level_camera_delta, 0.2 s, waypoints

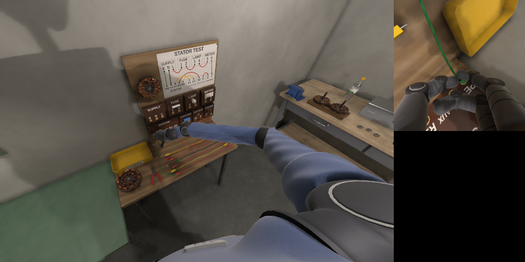R -297 809 723, -58 66 47, -75 -66 -1, 0, tips 0 -13 167, 15 3 172, -15 -25 119. Base. Head -20 45. Camera 931, 0 71 70, 100 0 0

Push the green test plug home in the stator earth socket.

R496501506501501500500t500512494i500487496m500500501 B500500500
